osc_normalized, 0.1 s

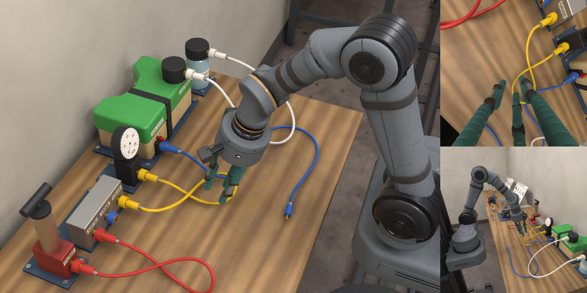R 452 113 78, 26 4 -97, 95 19 26, 36. Base. Camera 163 832 989, 26 -65 -71, -92 -38 1

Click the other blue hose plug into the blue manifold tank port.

[-0.066, -0.043, 0.000, -0.029, -0.005, 0.110, 0.44, 0.000, 0.000, 0.000]
